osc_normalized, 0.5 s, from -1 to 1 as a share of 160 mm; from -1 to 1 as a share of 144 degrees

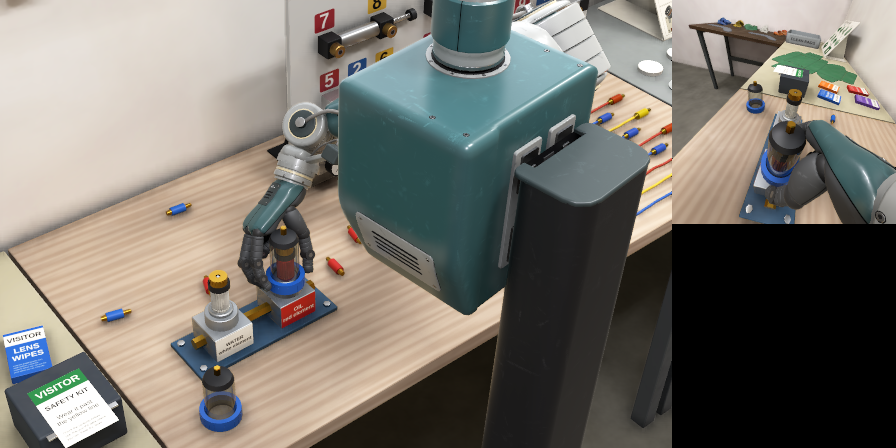R 410 -77 78, -44 11 -89, 25 97 0, 59, tips 15 9 125, 24 83 126, 6 83 126, -10 43 56, -22 41 51. Base. Camera -480 707 1136, 55 -55 -63, -70 -71 1

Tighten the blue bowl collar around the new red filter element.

[-0.002, 0.016, -0.001, 0.000, 0.001, 0.379, -0.51, 0.000, -0.027, 0.000, 0.000, 0.035, 0.001, 0.000, 0.034, -0.003, 0.004, -0.011, 0.056, 0.000, -0.006, 0.039, 0.000, 0.000, 0.000]
